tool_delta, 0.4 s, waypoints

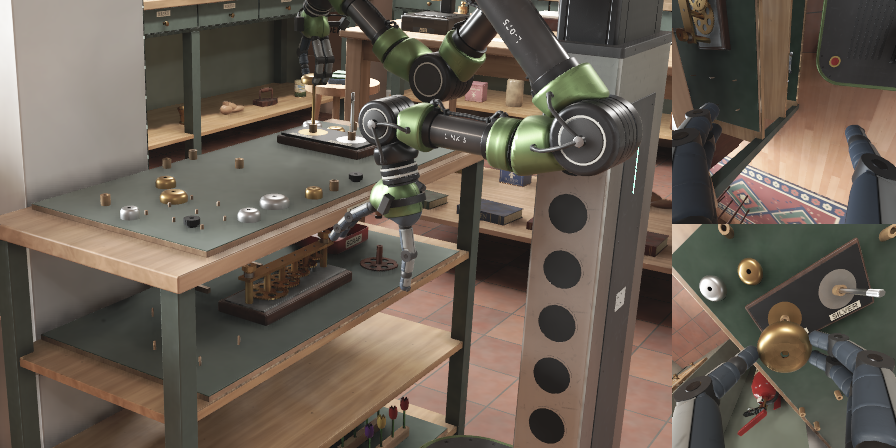R -41 396 2283, 0 100 0, 48 0 -88, 51, tips 0 -35 145, 12 33 146, -12 33 147. L 75 573 1581, -31 92 23, 74 39 -55, 126, tips 0 75 145, 12 -74 147, -12 -74 147. Base. Camera 565, 1 31 95, 100 -3 0

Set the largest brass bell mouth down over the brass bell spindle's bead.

R500500544500479500486t500507499i500495499m500491498 L500500500 B500500500
